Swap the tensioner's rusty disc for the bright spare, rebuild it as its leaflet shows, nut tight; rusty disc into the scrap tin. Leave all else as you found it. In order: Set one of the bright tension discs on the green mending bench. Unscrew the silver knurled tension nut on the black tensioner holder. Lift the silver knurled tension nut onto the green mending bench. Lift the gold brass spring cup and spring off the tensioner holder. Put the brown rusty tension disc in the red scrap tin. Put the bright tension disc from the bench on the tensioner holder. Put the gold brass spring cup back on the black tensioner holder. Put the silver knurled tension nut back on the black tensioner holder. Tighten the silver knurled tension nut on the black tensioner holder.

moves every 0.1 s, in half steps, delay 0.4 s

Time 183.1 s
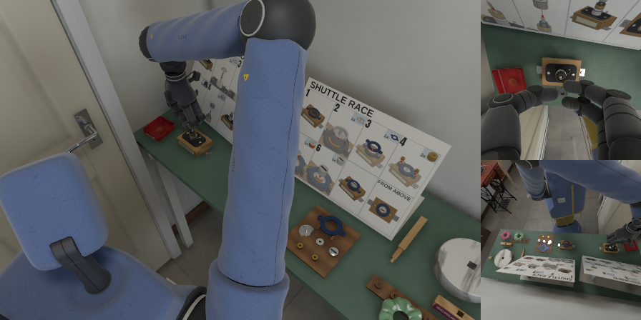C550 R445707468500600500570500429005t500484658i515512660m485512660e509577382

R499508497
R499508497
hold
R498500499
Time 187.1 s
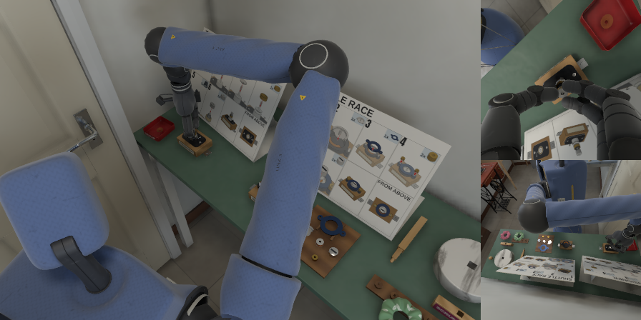C550 R446716469500600500502500600004t500485658i515511660m485512660e532615404

R498498499
hold
hold
hold
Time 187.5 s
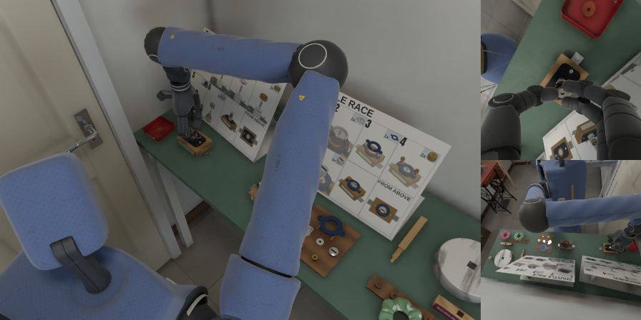C550 R446717469500600500522500598004t500485658i515511660m485512660e532616404

R499498497
R498498499500500500500
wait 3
R501498498500498500500t500501500i500498500m500498499e499494497
R501500498500494500500t500501500i500499500m500499500e496484492
R501500498500490500500t500499500i500501500m500501500e495480490
R503502499500486500500t500497500i500503500m500503500e496484492
R503504499500476500500t500496500i500504500m500504500e502502501
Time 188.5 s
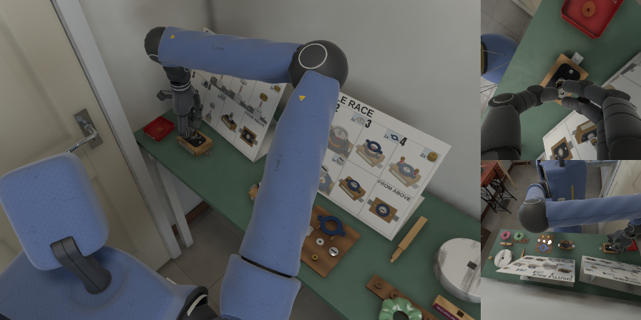C550 R446716469500600500522500598004t500485658i515511660m485512660e532616404

R503504499501464498500t500493501i500509500m500508500
R503502499501438498500t500494500i500510501m500507500
R503500499500414500500t500497500i500510501
R500498500500404500500i500504501e491476489
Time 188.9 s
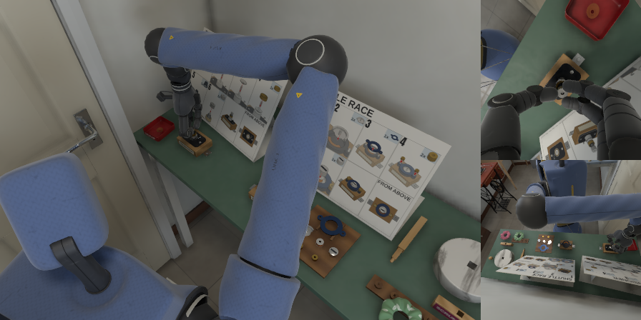C550 R446717469500600500515500599006t500483658i515512659m485513660e531611402

R498498499500402500500i500500501
R497498501500402500500i500498500e485470487
R499498502500402500500
R497496501500404500500
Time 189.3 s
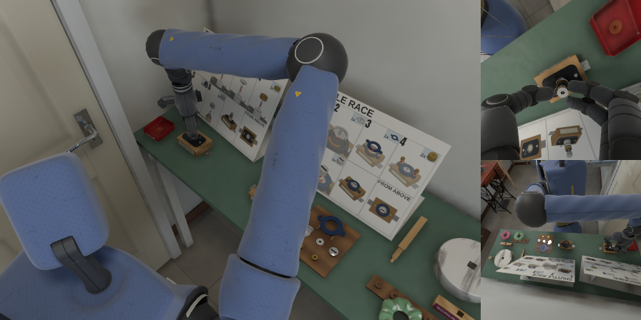C550 R447717469500600500470500595022t500477658i515522660m485520660e531610401

R497498501500402500500e477470486
R497498501500404500500
R497496501500402500500
R497498501500402500500e471470485
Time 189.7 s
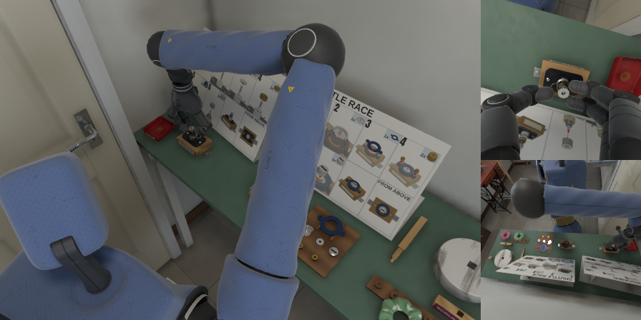C550 R448717469500600500413500550022t500477658i515522660m485521660e527602398

R497498503501402498500
R496496501501400498500
R496498501500398500500e469470484
R496498501500398500500
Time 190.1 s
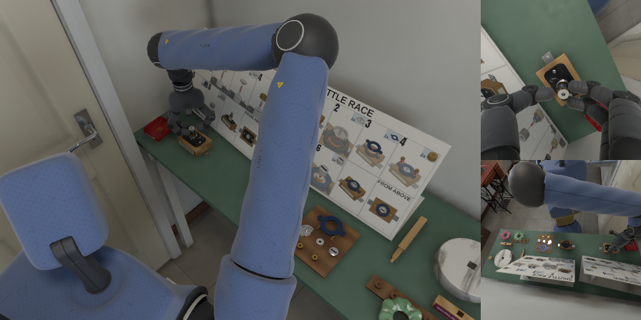C550 R447717470500600500403500477022t500477658i515522660m485521660e522596395

R494498500500398500500e464470480
R494498498500398500500
R497498497500398500500
R497498497500396500500e460470481
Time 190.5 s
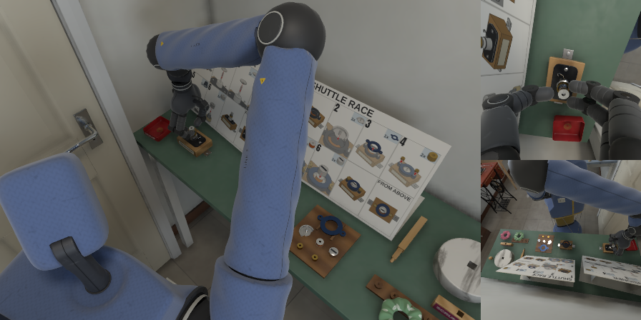C550 R447717470501600500438500422022t500477658i515522660m485521660e515588391

R494498498500392500500
R494496498500392500500
R497498497500392500500e455476477
R497498495500394500500
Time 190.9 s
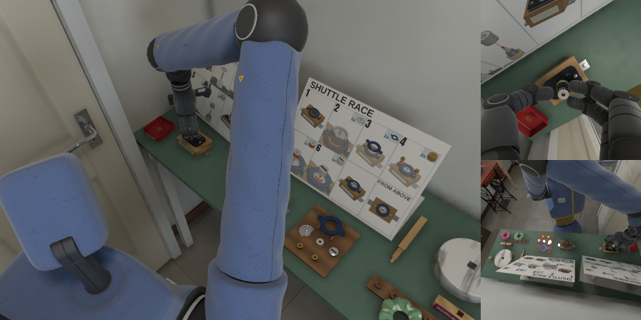C550 R446717470501600500521500402022t500477658i515522660m485521660e506581386

R497498495500394500500
R499498496500392500500e452482480
R501498496499400502500
R499496496499412502500e490498497
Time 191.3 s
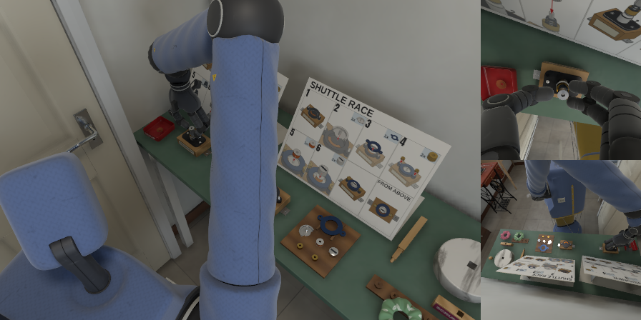C550 R446717470501600500586499449022t500477658i515522660m485521660e495574381

R501498498500416500500e503504503
R503498499500416500500e510506507
R501498496500418500500e503502503
R499498496500418500500e504502506
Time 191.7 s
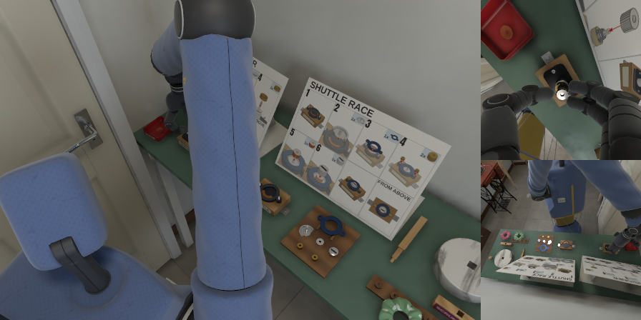C550 R446717469500600500597500526022t500477658i515522660m485521660e485570376

R499498497501418498500e503504505
R503498499501422498500e504506506
R501498498500450500500
R498496499500482500500
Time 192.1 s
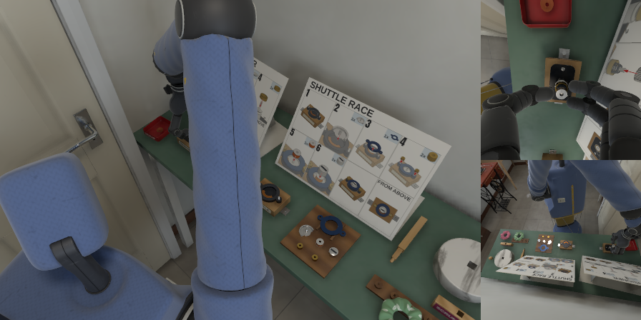C550 R446717469500600500562500579022t500477658i515522660m485521660e485569376

hold
hold
hold
hold
